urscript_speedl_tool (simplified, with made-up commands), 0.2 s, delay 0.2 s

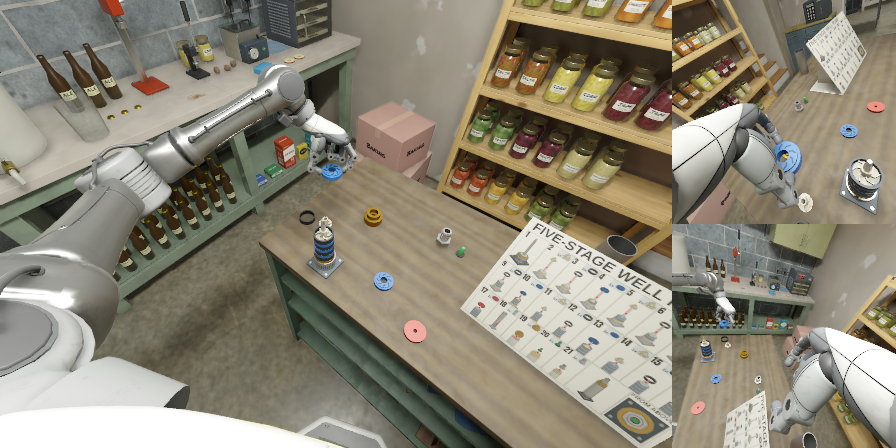R 468 158 313, -28 96 -7, -24 0 97, 38, tips 13 14 127, 17 88 129, 7 47 80, -11 43 71. L -10 470 569, 1 98 -20, -98 -3 -17, 30, tips 14 -19 123, 17 -80 124, 7 -48 68, -11 -47 60. Base. Camera 706, 0 76 65, 100 0 0

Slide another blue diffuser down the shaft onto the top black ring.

right: speedl(in_tool([0.002, -0.001, 0.000, 0.00, 0.00, 0.00]), a=5)
right: rq_move(160)
right: set_thumb([0.000, 0.000, 0.000])
right: set_index([0.000, 0.000, 0.000])
right: set_middle([0.000, 0.000, 0.000])
right: set_ring([0.000, 0.000, 0.000])
left: speedl(in_tool([0.199, 0.051, 0.064, -0.14, -0.01, 0.48]), a=5)
left: rq_move(220)
left: set_thumb([0.000, 0.000, 0.000])
left: set_index([0.000, 0.000, 0.000])
left: set_middle([0.000, 0.000, 0.000])
left: set_ring([0.000, 0.000, 0.000])
set_base([0.000, 0.000, 0.00])
